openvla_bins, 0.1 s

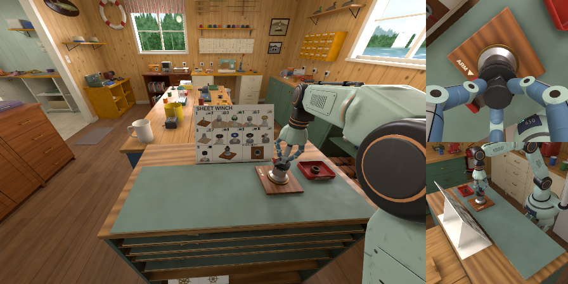R 294 65 582, 0 82 58, 47 51 -72, 29, tips 0 -22 145, 20 11 146, -20 11 146. Base. Head -2 34. Camera 523, 0 -82 -57

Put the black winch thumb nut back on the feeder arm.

128 128 128 128 155 147 25 128 126 130 130 130 130 125 130 130 128 128 128 128 128
